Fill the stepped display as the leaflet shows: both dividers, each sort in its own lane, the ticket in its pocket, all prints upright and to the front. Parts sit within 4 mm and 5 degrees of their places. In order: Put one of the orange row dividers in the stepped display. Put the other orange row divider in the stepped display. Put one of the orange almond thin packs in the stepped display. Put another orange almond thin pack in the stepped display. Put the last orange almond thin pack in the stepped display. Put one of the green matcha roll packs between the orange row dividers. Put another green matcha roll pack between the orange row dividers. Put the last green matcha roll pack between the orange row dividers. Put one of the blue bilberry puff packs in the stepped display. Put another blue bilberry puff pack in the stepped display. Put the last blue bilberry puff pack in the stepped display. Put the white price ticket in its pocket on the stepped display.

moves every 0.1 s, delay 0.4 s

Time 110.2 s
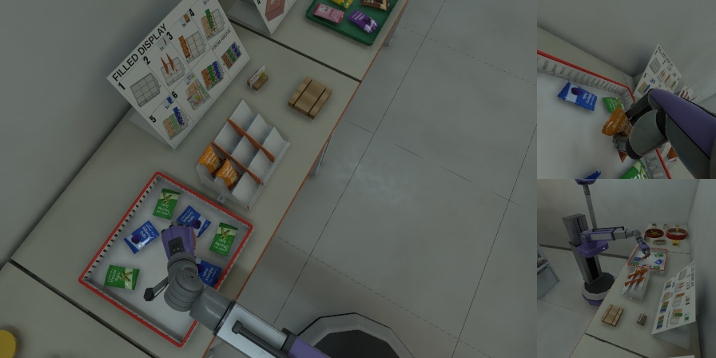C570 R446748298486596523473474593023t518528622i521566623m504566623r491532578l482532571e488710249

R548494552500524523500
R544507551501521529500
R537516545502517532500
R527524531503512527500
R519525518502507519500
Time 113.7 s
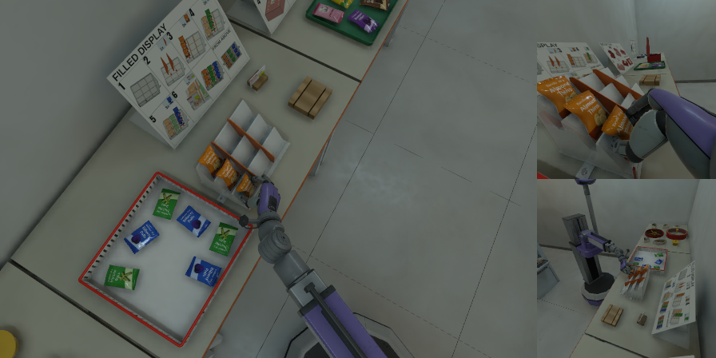C570 R487760336440565546550486585035t517522622i521572623m504573623r491532578l482532571e521733268

R511489494
R511490494
R507493496
hold
hold
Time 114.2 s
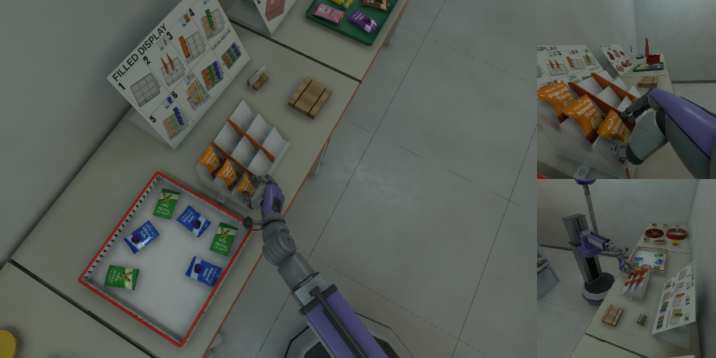C570 R491756334440565546550486585043t516519622i524576623m506577623r491532578l482532571e524730266

hold
R498490494497502495500t499498500i500502500m501502500
R493480485494503489500t499494500i500506500m501505500
R476473473490503482500t500491500i500509500m500508500
R457474465489501478500t500489500i500510500m500510500
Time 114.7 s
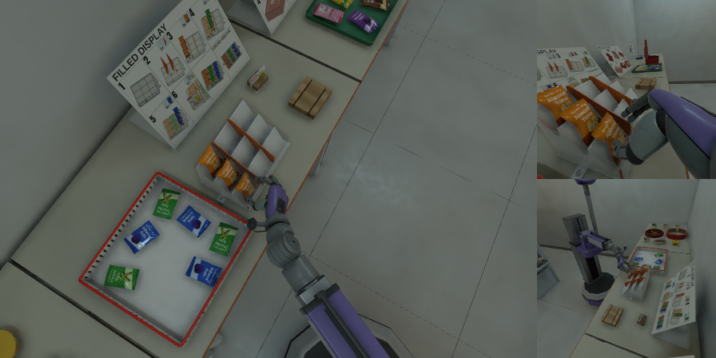C570 R493755333440565546550486585043t516519622i524576623m506577623r491532578l482532571e526729265

R442479461490498479500
R437485461492496484500
R436490462494494489500i500501500
R436493462495493493500
R436495462497492496500
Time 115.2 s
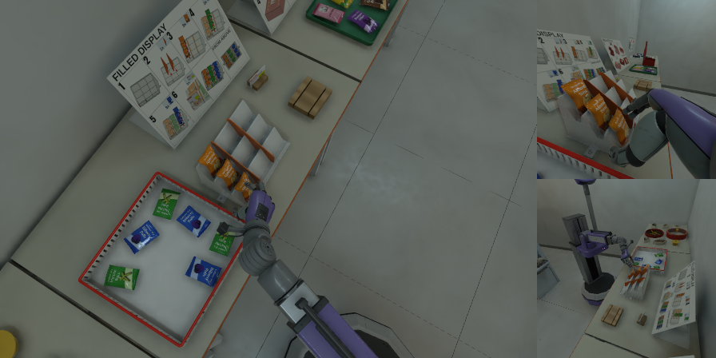C570 R479745320462584537548484586065t515507622i524588623m506588623r491532578l482532571e506713259

R436497462497492498500
R436498463497492498500
R435499463495492498500
R436501465494492495500
R437502466492492492500
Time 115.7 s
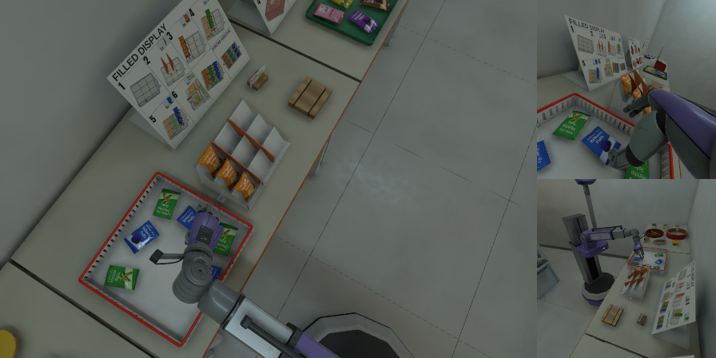C570 R448742301469591528537484592068t515506622i524589623m506589623r491532578l482532571e478707248

R441504469490493488500
R446506472488493485500
R452510476487494482500
R458514480487494481500
R470520486490496485500
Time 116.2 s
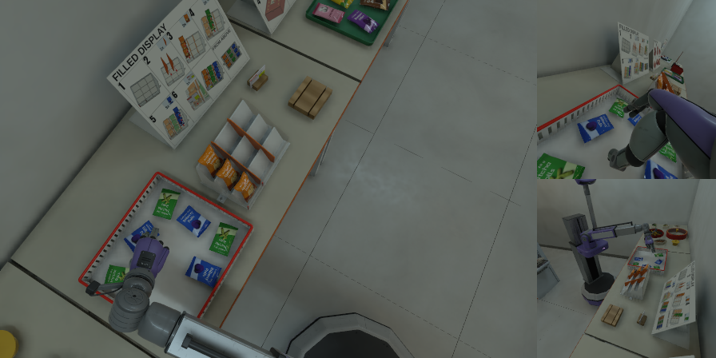C570 R417744284478596514524491597068t515506622i524589623m506589623r491532578l482532571e448703240

R483523492493497490500
R494516497496498495500
R499505499498499498500
hold
hold
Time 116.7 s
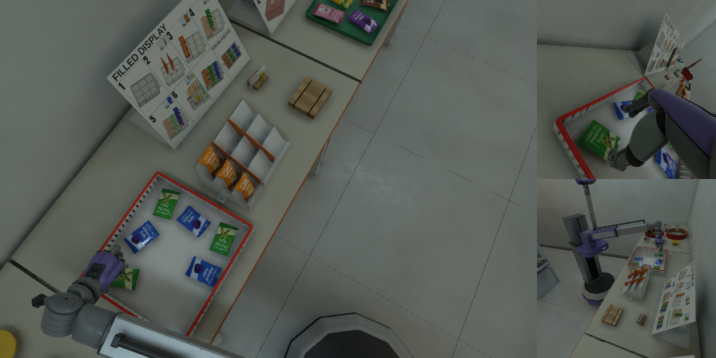C570 R400752275504600496516503599068t515506622i524589623m506589623r491532578l482532571e421704241

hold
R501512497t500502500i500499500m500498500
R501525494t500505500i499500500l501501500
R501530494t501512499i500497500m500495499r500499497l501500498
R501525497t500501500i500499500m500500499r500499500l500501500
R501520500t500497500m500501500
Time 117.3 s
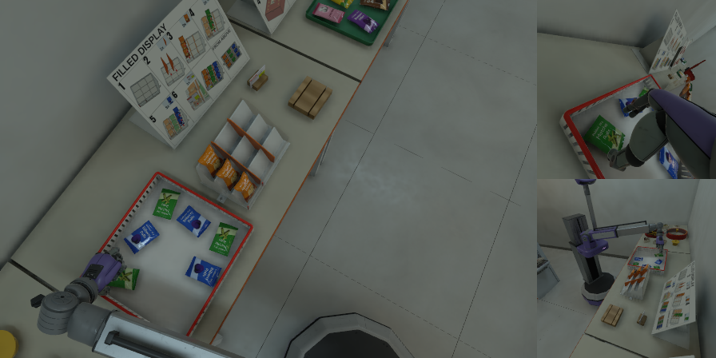C570 R399754274506600494515505599068t515506622i524589623m506589623r491532578l482532571e420706241

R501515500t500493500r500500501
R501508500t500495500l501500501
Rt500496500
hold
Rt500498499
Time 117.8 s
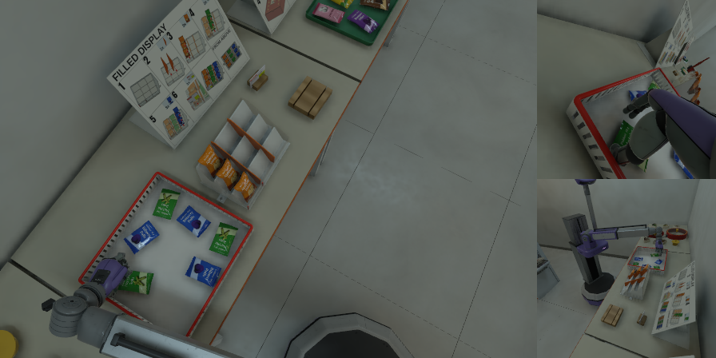C570 R399767273506600494515505599061t515511622i524587623m506587623r491531578l481533570e420717240

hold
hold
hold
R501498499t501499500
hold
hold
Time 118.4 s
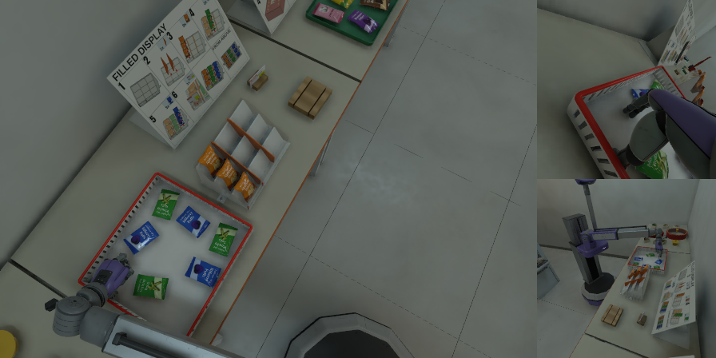C570 R399769273506600494515505599065t515507621i524587623m507587623r491531578l482532571e420718240

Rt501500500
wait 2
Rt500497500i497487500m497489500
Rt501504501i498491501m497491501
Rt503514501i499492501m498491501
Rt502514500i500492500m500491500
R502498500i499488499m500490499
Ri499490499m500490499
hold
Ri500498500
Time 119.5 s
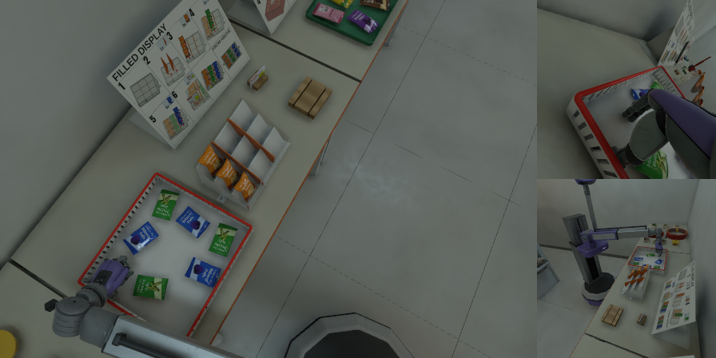C570 R399769272506600494515505599047t517515623i522577624m504577624r491531578l482532571e420718239

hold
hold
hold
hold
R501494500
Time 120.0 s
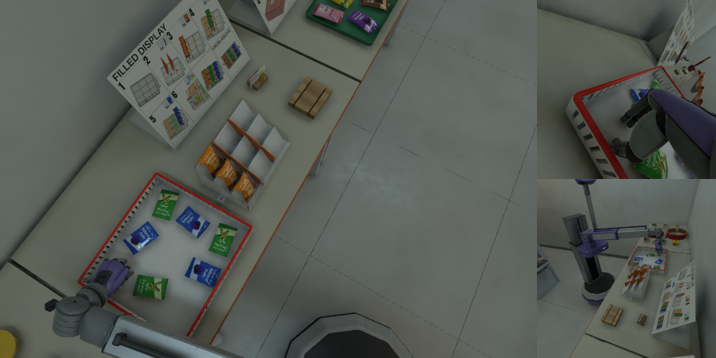C570 R399768273506600494515505599029t518521622i521565623m504565623r491531578l482532571e420718239

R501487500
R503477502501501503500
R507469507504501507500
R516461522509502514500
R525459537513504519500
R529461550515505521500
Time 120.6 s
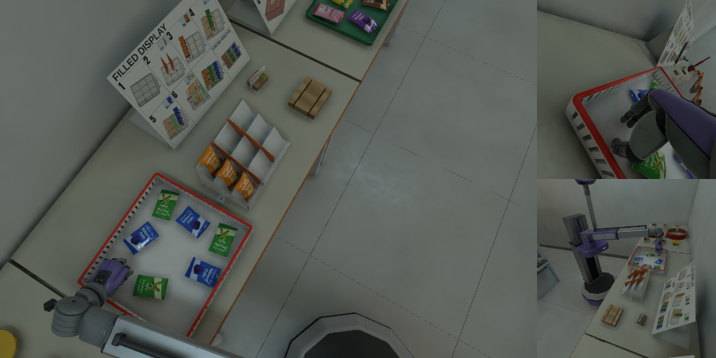C570 R399766273506600494515505599029t518521622i521565623m504565623r491531578l482532571e421714240

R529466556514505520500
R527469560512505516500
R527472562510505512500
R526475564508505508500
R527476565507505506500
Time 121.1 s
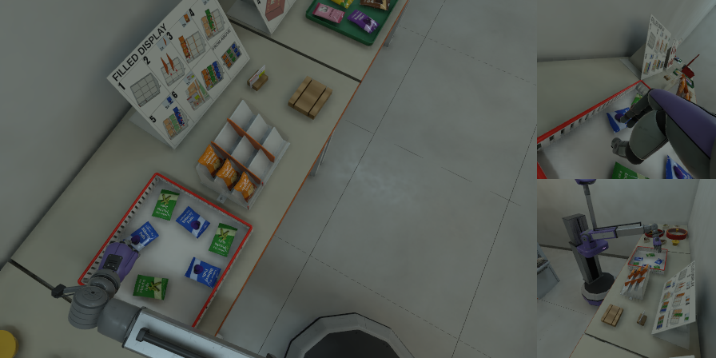C570 R407748289480597512521492598029t517521622i521565623m504565623r491531578l482532571e441705247

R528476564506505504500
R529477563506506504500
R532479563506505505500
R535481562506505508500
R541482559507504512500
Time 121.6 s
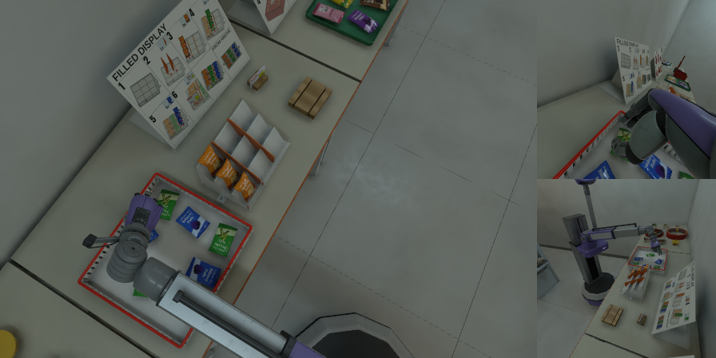C570 R419735320466590527530483594029t517521622i521565623m504565623r491531578l482532571e454700269

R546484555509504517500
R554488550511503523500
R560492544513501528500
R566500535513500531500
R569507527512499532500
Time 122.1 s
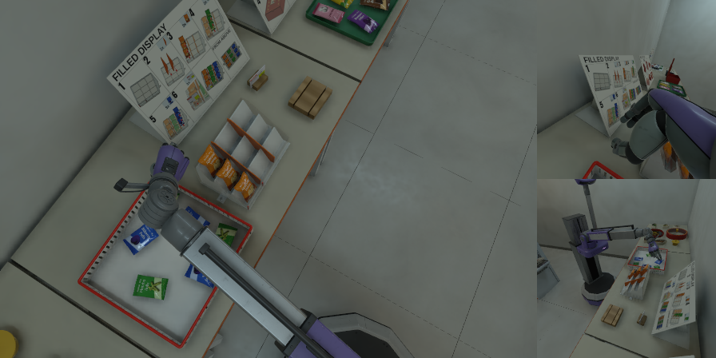C570 R436726350457582538540479589029t517521622i521565623m504565623r491531578l482532571e470697290

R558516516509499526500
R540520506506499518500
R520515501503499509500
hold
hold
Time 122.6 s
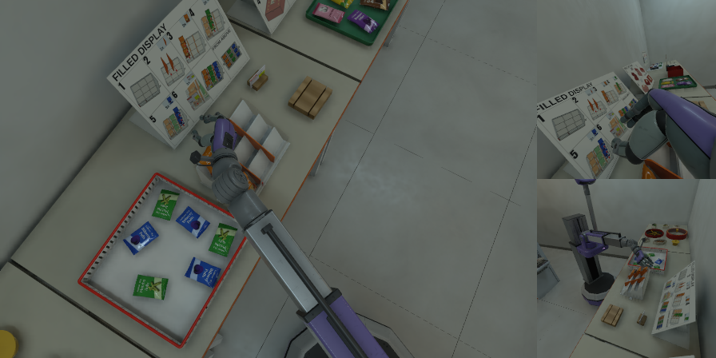C570 R464724369427545551549484585029t517521622i521565623m504565623r491531578l482532571e505714299

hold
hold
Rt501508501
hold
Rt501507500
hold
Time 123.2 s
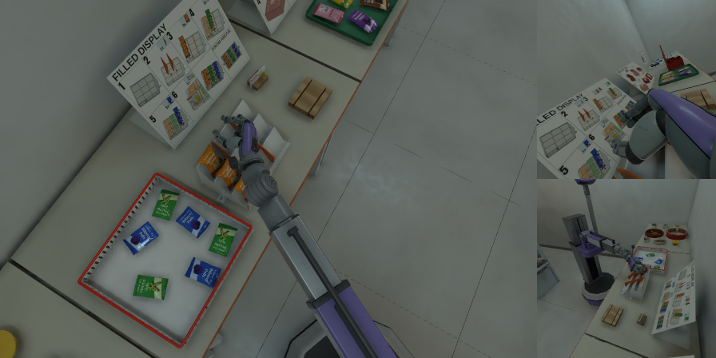C570 R471728370422535552550486585029t517521622i521565623m504565623r491531578l482532571e511720299

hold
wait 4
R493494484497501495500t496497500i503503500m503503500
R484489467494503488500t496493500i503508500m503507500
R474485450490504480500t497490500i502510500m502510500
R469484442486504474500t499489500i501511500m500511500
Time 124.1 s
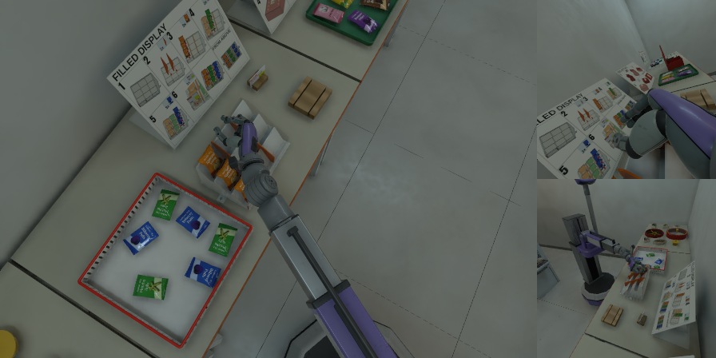C570 R471728370422535552550486585021t519530622i521565623m504565623r491531578l482532571e511720299

R465487438484502470500t500489500i500510500m500511500
R464492436484500470500t500489500i500511500m500511500
R465499436487498474500t500489500i500510500m500510500
R466503435489496478500
R468507436491495484500
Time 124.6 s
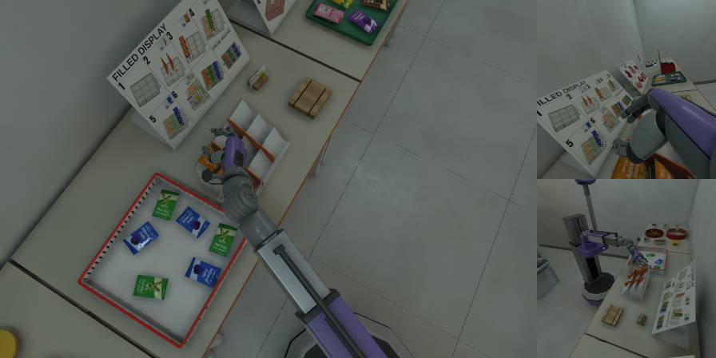C570 R461724350438562548551485585044t515518622i524577623m506577623r491531578l482532571e494702281

R469509436493493488500i500501500
R470512436495492492500
R470515435495491494500
R471518437494491493500
R471519438492491489500
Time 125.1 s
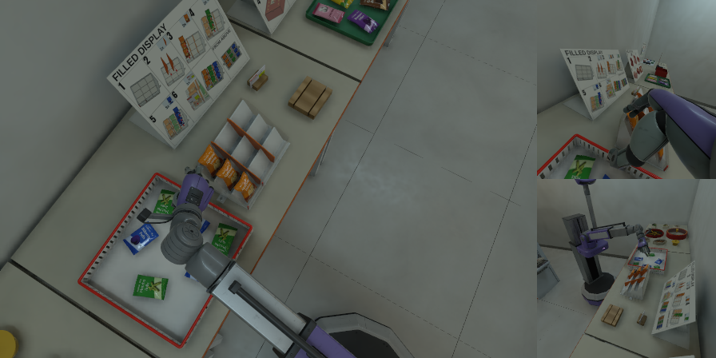C570 R445726319465588532541483590068t515506622i524589623m506589623r491531578l482532571e473695260

R470521440489492483500
R468525442486492477500
R470529449483493471500
R474532458482494469500
R481533471485496474500
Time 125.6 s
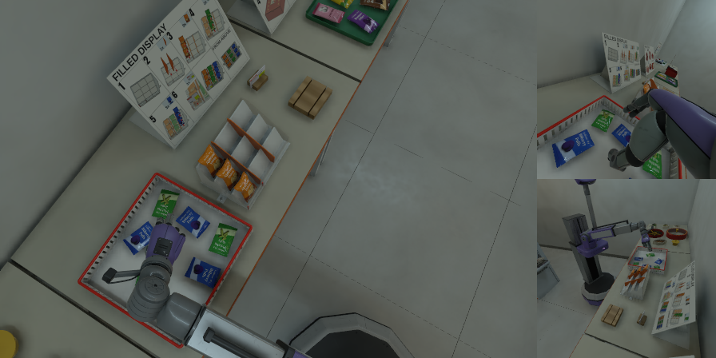C570 R431735288476595519525487596068t515506622i524589623m506589623r491531578l482532571e460698239

R489531484490497482500
R496519493494498491500
hold
R501500500
hold
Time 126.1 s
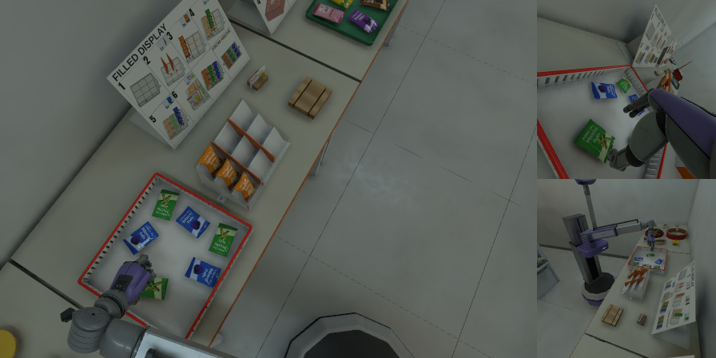C570 R420750267518598495514502599068t515506622i524589623m506589623r491531578l482532571e434704234

hold
hold
R501512502501501500500
R502525503501502500500
R502531503
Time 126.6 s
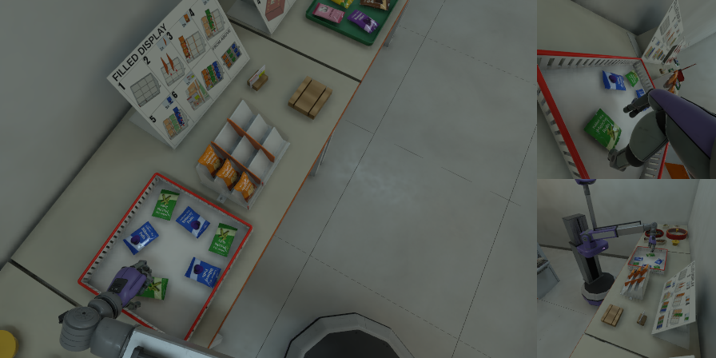C570 R420754266523597492513505599068t515506622i524589623m506589623r491531578l482532571e432706234

R502526501
R502520500
R501515500
R501508500
hold
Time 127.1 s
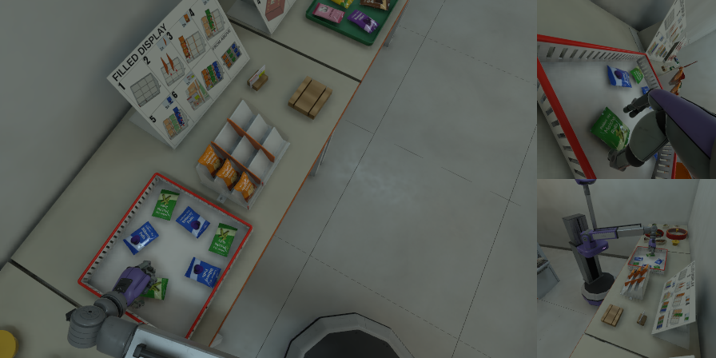C570 R420764267523597492515505599068t515506622i524589623m506589623r491531578l482532571e432715235

hold
hold
Rt502513501i497493501m498489500
Rt503523500i498486501m497491501
Ri498486501m498491501
Ri499486500m499491501
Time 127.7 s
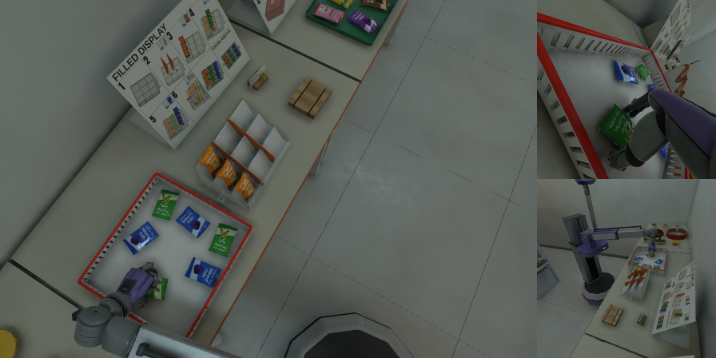C570 R420769267523597492515505599068t515506622i524589623m506589623r491531578l482532571e432719235

Rt501507499i499486499m500490500
Rt500504499i500490499m500489499
Rt500502499i500495499m500491498
hold
hold
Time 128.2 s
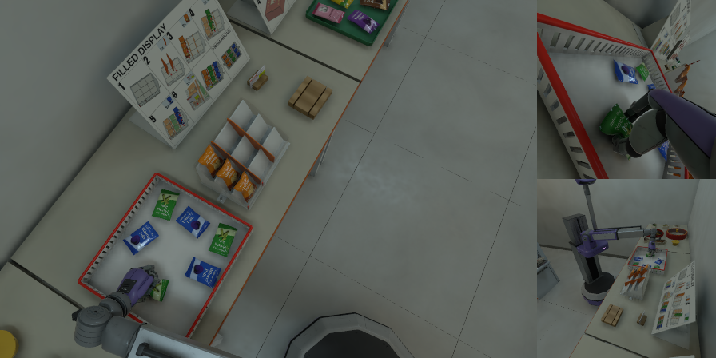C570 R420769267523597492515505599029t518527623i521570624m504574624r491531578l482532571e432719235

Rt500502500
hold
R501496500
R501491500
R502483501501500502500
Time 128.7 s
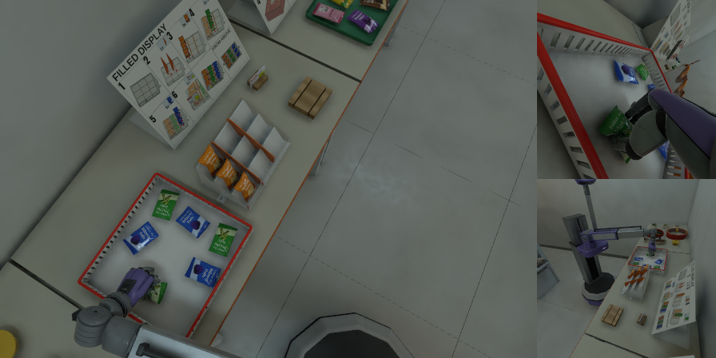C570 R420769267523597492515505599023t518527622i521565623m504566623r491531578l482532571e432719235

R503474504502500505500
R504465516506500512500
R507459533512500522500
R509460548516501527500
R511463557516501528500
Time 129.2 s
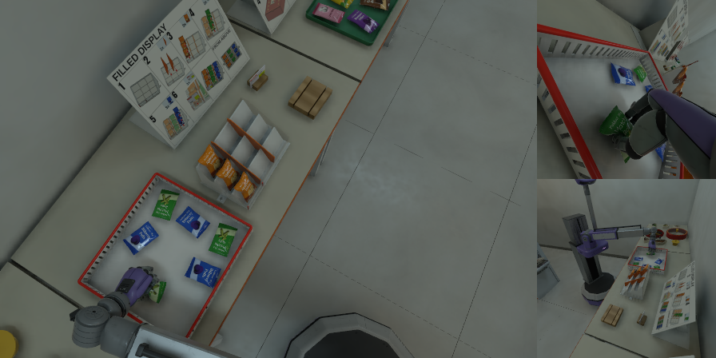C570 R420763267520598493515504599023t518528623i521565623m504566623r491531578l482532571e433714235

R509467562515501524500
R510470565513502520500
R510473566511502515500
R511474567509503511500
R513475567508503507500
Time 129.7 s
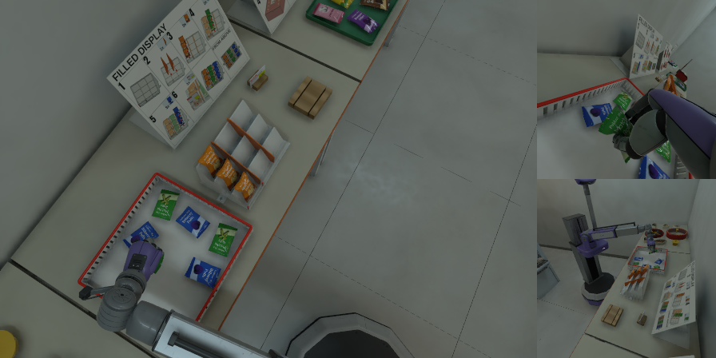C570 R422745290482597515517488598023t518528623i521565623m504566623r491531578l482532571e452704245

R514476567506504506500
R518478567505504505500
R522478567505505506500
R529480563505505508500
R537481560505505512500
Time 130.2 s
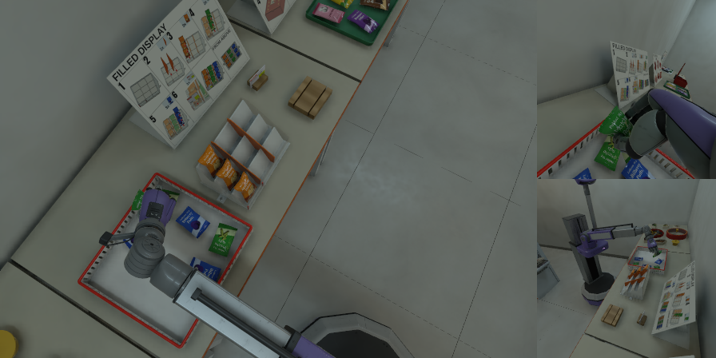C570 R426733323467590529525479595022t518528623i521565623m504566623r491531578l482532571e460700268

R546484555506505516500
R554487550507505521500
R562494542507505525500
R568502533507505528500
R562511522506505526500
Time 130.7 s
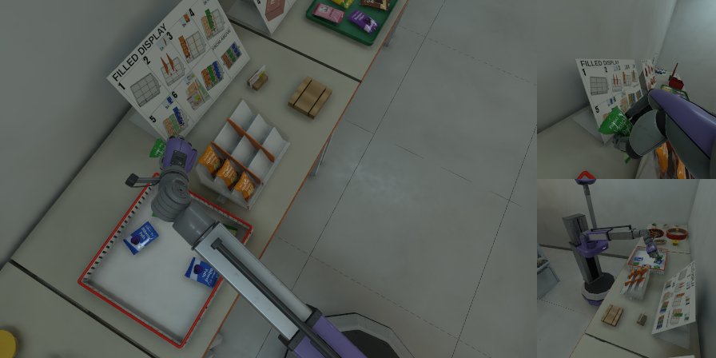C570 R441724354456581538535477591022t518528623i521565623m504566623r491531578l482532571e474696291

R548520511504504520500
R528519504503502512500
R513511501
hold
hold
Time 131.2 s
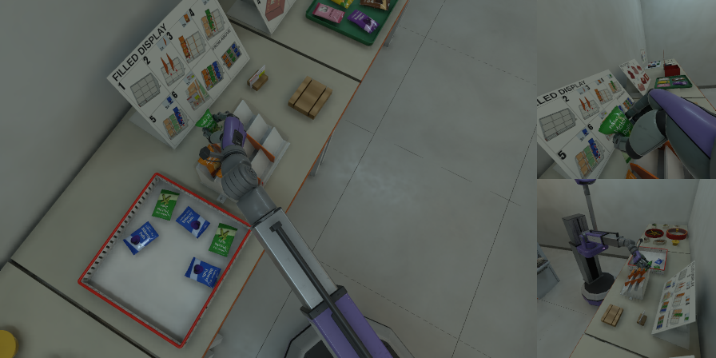C570 R468725369431554549550486586022t518528623i521565623m504566623r491531578l482532571e504709299

hold
hold
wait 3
R504512498
R508525497500499499500
R510531497
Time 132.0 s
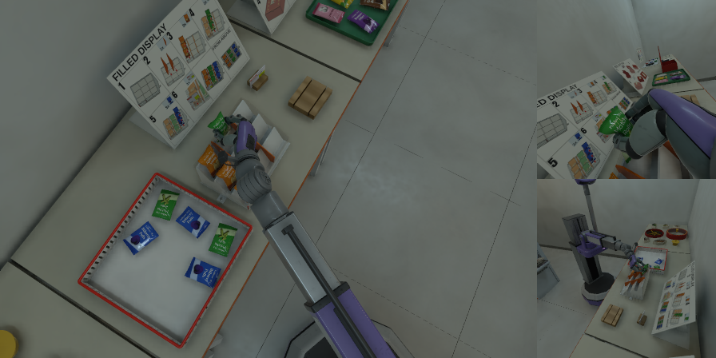C570 R470728369430550550551487585022t518528623i521565623m504566623r491531578l482532571e507713299

R509527497
R508521497
R506516498
R504508499
R502503499
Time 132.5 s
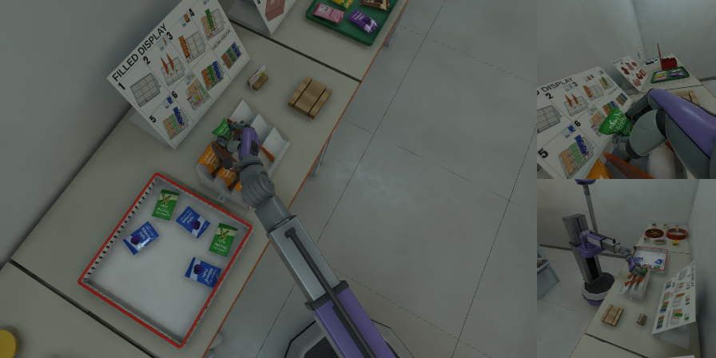C570 R473738368430551550550486585022t518528623i521565623m504566623r491531578l482532571e510721298

hold
hold
hold
hold
Rt499494499i500507500m500507500
hold
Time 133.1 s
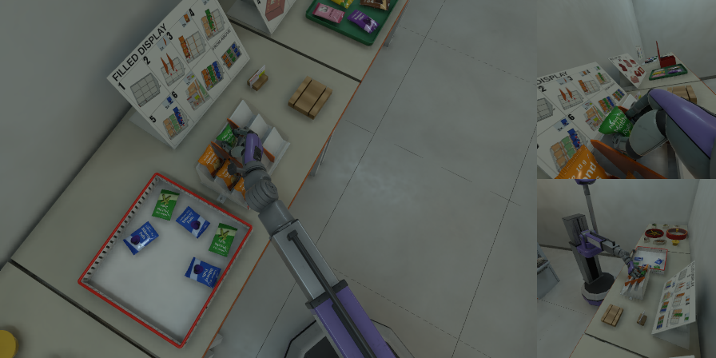C570 R475743367430551550550486585022t518528623i521565623m504566623r491531578l482532571e511725297

Rt499495500
Rt499496500m501503500
Rt498494501m501506501
Rt498492501m501508502
Rt497489501m501509502
Rt497488501m500510502
Rt496487500m499510502
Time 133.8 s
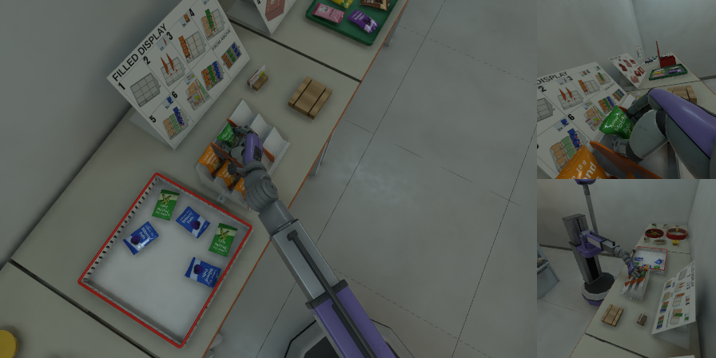C570 R475743367430551550550486585032t517525622i521572623m504571622r491531578l482532571e511725297

Rt496486500m497511501
Rm496511501
Rt496486501m496511501
Rm497512501
hold
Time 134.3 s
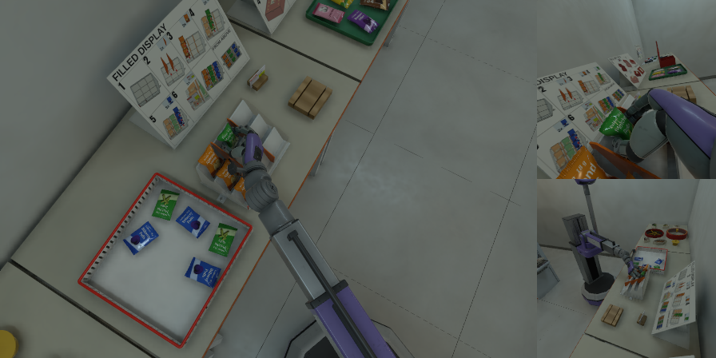C570 R475742367430551550550486585033t516524622i521572623m505572623r491531578l482532571e511724297

R501502500t501491500i503504500m504504500
R503500499t501495500
R505496497t500497500i502496500m503497500r500500499
R508492495t499496500i501501500m501504501
R510489494i500502500
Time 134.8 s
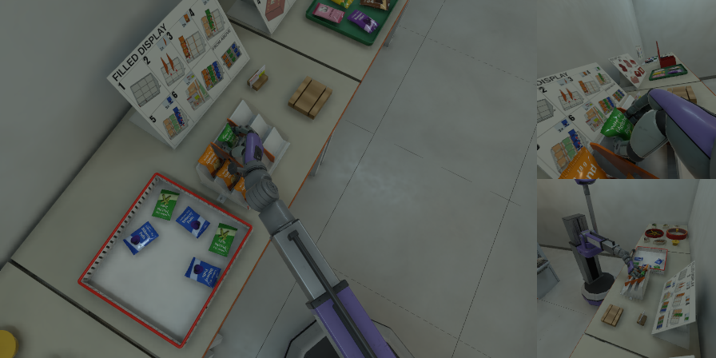C570 R475742367429551549550486586034t514524622i521573623m503573623r491531578l482532571e512724297

R511488494m500504500
R510489494
R507493496
hold
hold
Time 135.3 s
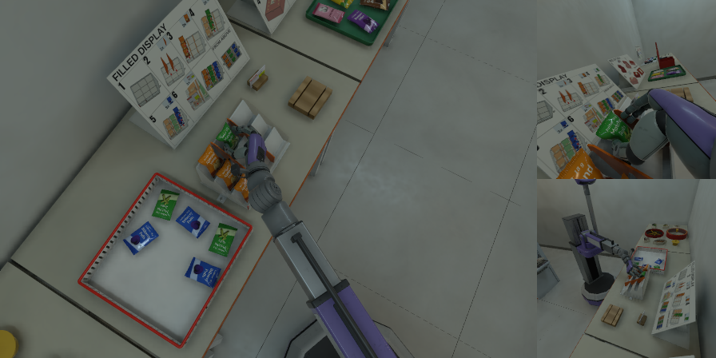C570 R478740366430551549550486585042t515519622i524576623m507576623r492531578l482532571e515722295

hold
hold
hold
hold
hold
